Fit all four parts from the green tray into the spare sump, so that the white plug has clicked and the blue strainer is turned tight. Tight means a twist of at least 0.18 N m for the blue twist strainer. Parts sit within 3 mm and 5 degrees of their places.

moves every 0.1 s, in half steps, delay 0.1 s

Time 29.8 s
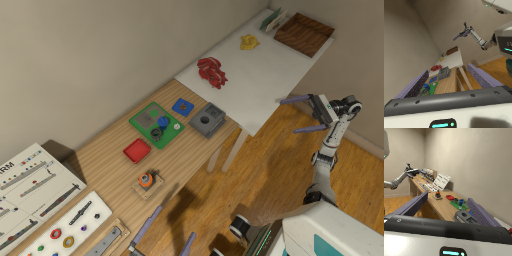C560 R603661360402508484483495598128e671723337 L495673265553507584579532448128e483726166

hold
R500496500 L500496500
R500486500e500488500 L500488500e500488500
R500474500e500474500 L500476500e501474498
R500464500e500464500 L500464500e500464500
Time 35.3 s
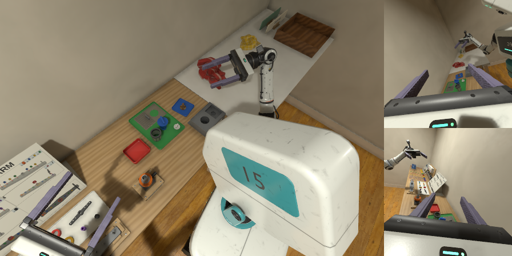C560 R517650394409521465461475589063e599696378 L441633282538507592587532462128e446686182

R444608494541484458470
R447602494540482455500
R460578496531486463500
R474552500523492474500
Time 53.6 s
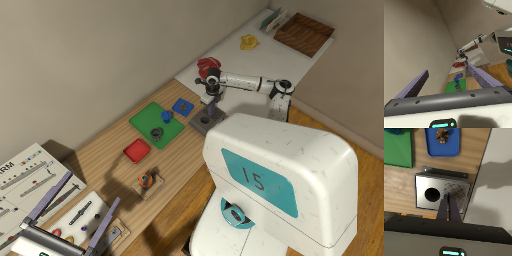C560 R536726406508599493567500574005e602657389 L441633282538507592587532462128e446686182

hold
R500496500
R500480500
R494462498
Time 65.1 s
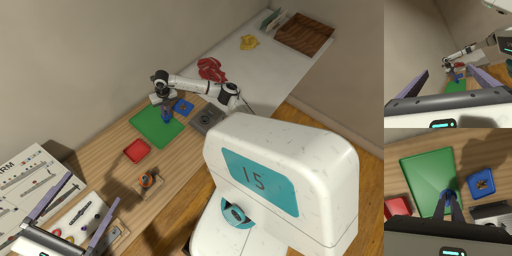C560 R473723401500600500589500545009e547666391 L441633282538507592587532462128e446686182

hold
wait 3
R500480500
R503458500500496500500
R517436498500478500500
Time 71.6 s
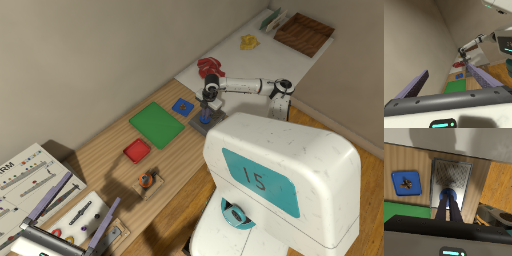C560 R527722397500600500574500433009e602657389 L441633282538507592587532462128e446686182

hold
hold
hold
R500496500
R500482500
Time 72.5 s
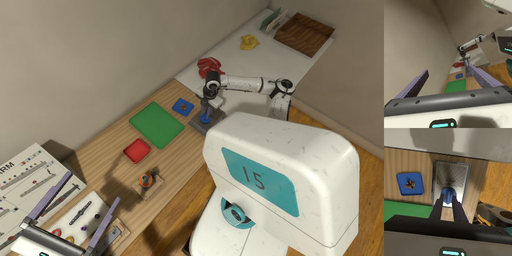C560 R527716397498600503572503431026e603656389 L441633282538507592587532462128e446686182

R497448508526500515500
R495452506528500517500
R495454506524500514500
R498462506517500508500
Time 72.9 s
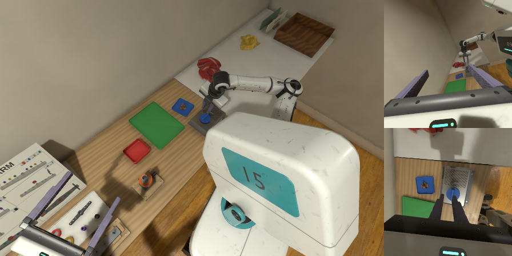C560 R526703398486596525571527435026e609652386 L441633282538507592587532462128e446686182

R499472504509500505500
R499488502
hold
R500500500
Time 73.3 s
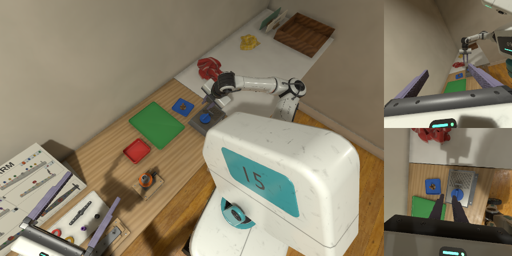C560 R526698399483594531570533436026e610652385 L441633282538507592587532462128e446686182

hold
hold
hold
hold
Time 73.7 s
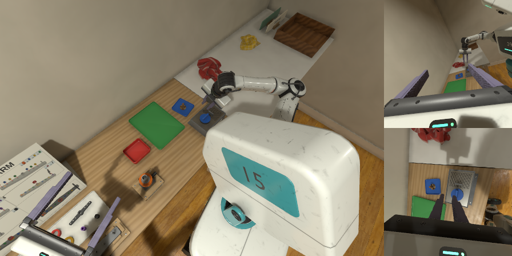C560 R526698399483594530570533436026e610652385 L441633282538507592587532462128e446686182

hold
hold
hold
hold
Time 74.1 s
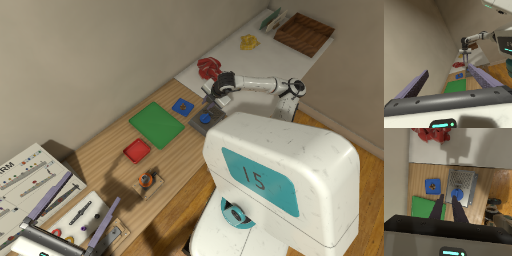C560 R526698399483594530570533436026e610652385 L441633282538507592587532462128e446686182

done
